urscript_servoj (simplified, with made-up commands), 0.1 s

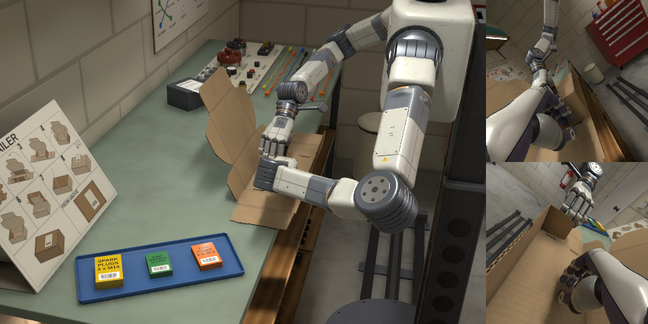R joints 52 41 -89 110 -110 31 159, 396 -3 860, 3 19 -98, 12 97 19, 11, tips 15 34 124, 22 60 126, 4 60 125, -12 60 122, -28 62 109. L joints 1 60 -31 113 -67 53 97, 335 166 886, 0 -42 -91, 0 91 -42, 8, tips 15 -35 124, 21 -59 125, 4 -58 125, -12 -59 121, -28 -62 109. Torso joints 774. Base. Camera 100 1541 1704, 22 -85 -47, -97 -26 1
right: servoj([0.9064, 0.7214, -1.5475, 1.9147, -1.9198, 0.5434, 2.7807])
right: rq_move(226)
right: set_thumb([0.015, 0.034, 0.124])
right: set_index([0.022, 0.060, 0.126])
right: set_middle([0.004, 0.060, 0.125])
right: set_ring([-0.012, 0.060, 0.122])
right: set_little([-0.028, 0.062, 0.109])
left: servoj([0.0123, 1.0415, -0.5373, 1.9745, -1.1688, 0.9192, 1.6942])
left: rq_move(233)
left: set_thumb([0.015, -0.035, 0.124])
left: set_index([0.021, -0.059, 0.125])
left: set_middle([0.004, -0.058, 0.125])
left: set_ring([-0.012, -0.059, 0.121])
left: set_little([-0.028, -0.062, 0.109])
set_torso([0.774])
set_base([0.000, 0.000, 0.0000])

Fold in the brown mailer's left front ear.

right: servoj([0.8939, 0.7172, -1.5578, 1.8914, -1.9053, 0.5256, 2.7521])
right: rq_move(193)
right: set_thumb([0.014, 0.022, 0.127])
left: servoj([0.1084, 0.9564, -0.6128, 1.9594, -1.2549, 0.9542, 1.7644])
left: rq_move(230)
left: set_thumb([0.015, -0.035, 0.125])
left: set_index([0.021, -0.059, 0.126])
left: set_middle([0.004, -0.059, 0.125])
left: set_ring([-0.013, -0.060, 0.122])
left: set_little([-0.027, -0.062, 0.109])
